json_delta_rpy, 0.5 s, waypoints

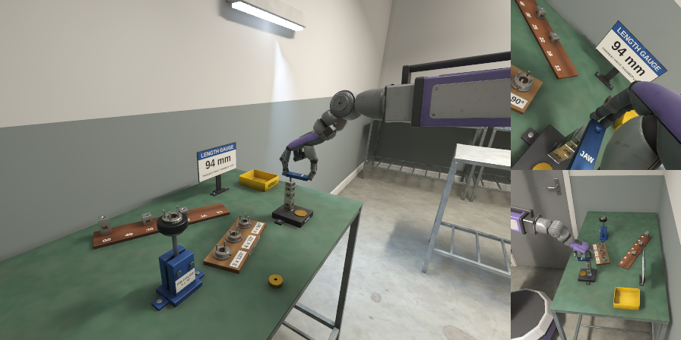R 605 -280 150, 1 -1 -100, 96 -27 1, 61, tips 15 9 122, 23 85 123, 6 85 123, -8 29 64, -17 31 56. Base. Camera 553 424 400, 23 -91 -33, -97 -25 1

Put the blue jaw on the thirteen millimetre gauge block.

{"arm": {"position": {"x": 0.1, "y": 0.0, "z": -12.8}, "grip": 0.50, "thumb": {"thumb_x": 1.4, "thumb_y": 27.2, "thumb_z": -5.3}, "index": {"index_x": -0.9, "index_y": -12.9, "index_z": 0.0}, "middle": {"middle_x": -0.8, "middle_y": -15.0, "middle_z": -2.5}, "ring": {"ring_x": -0.2, "ring_y": 0.3, "ring_z": -1.1}, "little": {"little_x": 0.4, "little_y": 0.0, "little_z": 0.7}}}
